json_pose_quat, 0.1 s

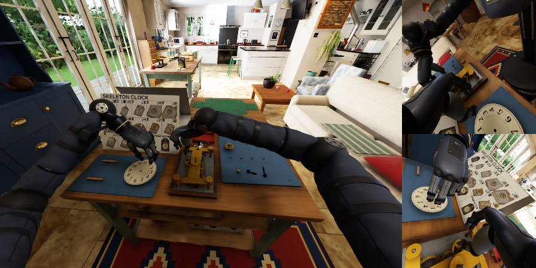R 547 112 125, 3 7 -100, 68 73 7, 28, tips 15 25 124, 23 68 125, 6 69 125, -10 40 67, -22 39 60. L 482 240 124, 0 -6 -100, 19 98 -6, 29, tips 15 -25 124, 24 -69 126, 7 -68 125, -10 -40 66, -22 -39 60. Base. Camera 137 6 513, 80 5 -60, 6 -100 0
{"right": {"position": [0.547, 0.112, 0.125], "rotation": [0.002, 0.366, 0.930, 0.038], "gripper": 0.028, "thumb": [0.015, 0.025, 0.124], "index": [0.023, 0.068, 0.125], "middle": [0.006, 0.069, 0.125], "ring": [-0.010, 0.040, 0.067], "little": [-0.022, 0.039, 0.060]}, "left": {"position": [0.482, 0.240, 0.124], "rotation": [0.003, 0.094, 0.995, -0.032], "gripper": 0.029, "thumb": [0.015, -0.025, 0.124], "index": [0.024, -0.069, 0.126], "middle": [0.007, -0.068, 0.125], "ring": [-0.010, -0.040, 0.066], "little": [-0.022, -0.039, 0.060]}, "base": [0.000, 0.000, 0.000]}

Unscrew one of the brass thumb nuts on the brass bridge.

{"right": {"position": [0.571, 0.067, 0.124], "rotation": [0.003, 0.449, 0.893, 0.022], "gripper": 0.029, "middle": [0.006, 0.070, 0.125], "little": [-0.022, 0.039, 0.059]}, "left": {"position": [0.466, 0.194, 0.123], "rotation": [0.000, 0.146, 0.989, -0.024], "thumb": [0.015, -0.024, 0.124], "middle": [0.007, -0.069, 0.125], "ring": [-0.010, -0.041, 0.067], "little": [-0.021, -0.039, 0.059]}}
